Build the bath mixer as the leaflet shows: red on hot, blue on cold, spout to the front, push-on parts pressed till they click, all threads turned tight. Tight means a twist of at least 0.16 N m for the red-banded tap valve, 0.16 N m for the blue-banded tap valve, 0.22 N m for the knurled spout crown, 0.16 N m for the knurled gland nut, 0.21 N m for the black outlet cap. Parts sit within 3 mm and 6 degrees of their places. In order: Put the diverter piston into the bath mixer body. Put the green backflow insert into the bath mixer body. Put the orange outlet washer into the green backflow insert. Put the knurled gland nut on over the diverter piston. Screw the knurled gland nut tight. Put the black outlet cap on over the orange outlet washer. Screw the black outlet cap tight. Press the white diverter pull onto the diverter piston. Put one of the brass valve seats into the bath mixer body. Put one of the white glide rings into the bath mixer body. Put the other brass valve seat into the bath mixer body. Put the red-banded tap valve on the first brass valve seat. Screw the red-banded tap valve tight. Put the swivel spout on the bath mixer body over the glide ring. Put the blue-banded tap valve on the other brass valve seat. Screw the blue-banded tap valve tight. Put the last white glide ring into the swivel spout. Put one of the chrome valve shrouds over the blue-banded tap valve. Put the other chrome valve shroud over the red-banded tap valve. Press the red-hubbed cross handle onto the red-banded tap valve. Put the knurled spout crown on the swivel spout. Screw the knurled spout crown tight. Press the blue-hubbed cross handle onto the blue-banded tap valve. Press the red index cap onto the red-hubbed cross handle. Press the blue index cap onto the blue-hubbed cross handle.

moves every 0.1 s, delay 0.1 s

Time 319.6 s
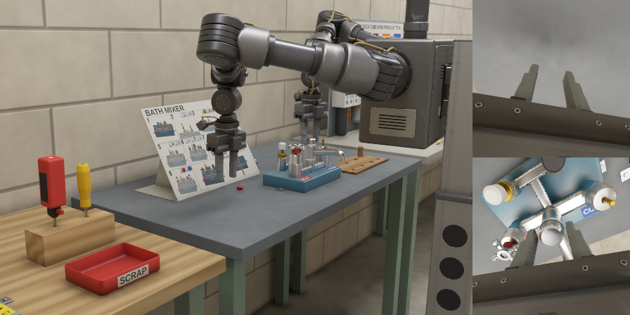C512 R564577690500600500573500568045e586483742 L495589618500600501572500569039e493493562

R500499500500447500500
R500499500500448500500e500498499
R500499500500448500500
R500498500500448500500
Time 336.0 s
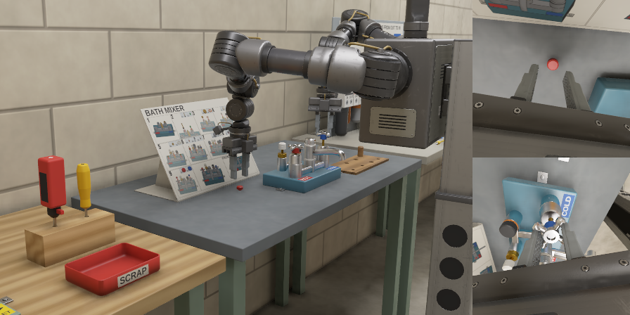C512 R578575708496599489596501473031e611481762 L505601667500600501573500569039e498502613

hold
R500501499
R501501500
R501501499
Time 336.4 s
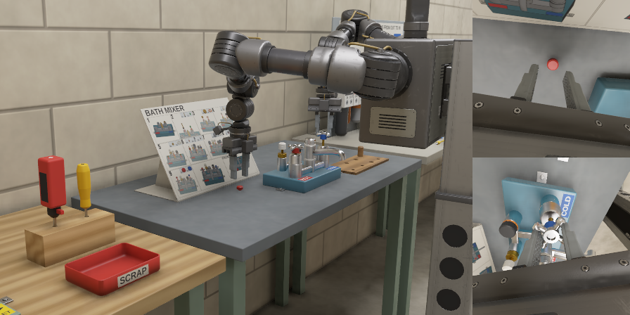C512 R578575708497599489596500473031e611481762 L505601667500600501573500569039e498502613

R502501498
R500500499
R500500499
R500501500500500500500
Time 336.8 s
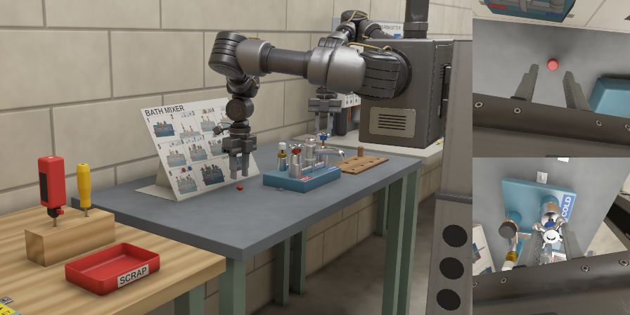C512 R578575708497599488596499473031e611481762 L505601667500600501573500569039e498502613

hold
R500501500
R500501500
R500501500
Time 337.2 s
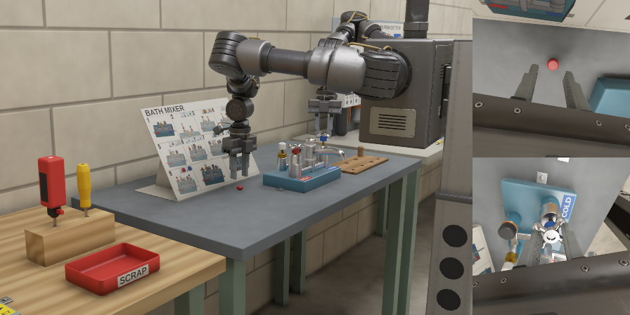C512 R578576708497599489596500473031e611482762 L505601667500600501573500569039e498502613

R500501499
R500502499
R500502500
R500501500
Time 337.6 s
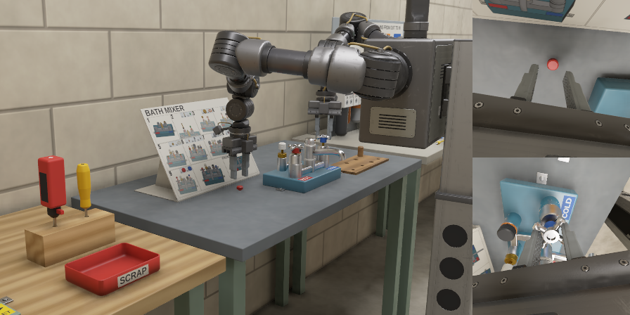C512 R578578708497599489596500473031e610483762 L505601667500600501573500569039e498502613

R500501500
R500502499
R500502499
R500501500
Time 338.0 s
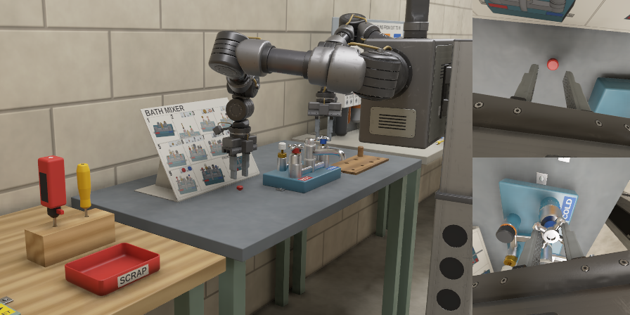C512 R578579708497599489596500473031e610484763 L505601667500600501573500569039e498502613

R500502500
R500503500
hold
hold
R501502500500500499500
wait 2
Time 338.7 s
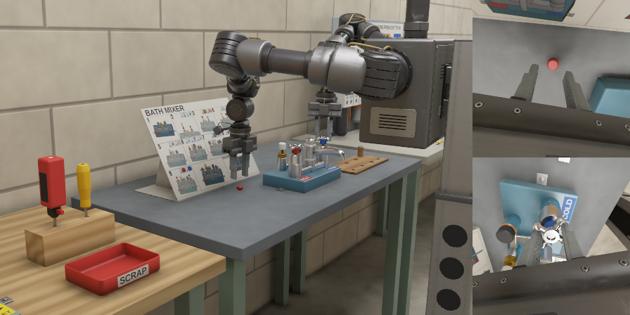C512 R578579708498599490596500473031e609484762 L505601667500600501572500569039e498502613

R500499500500500500500
hold
hold
hold
hold
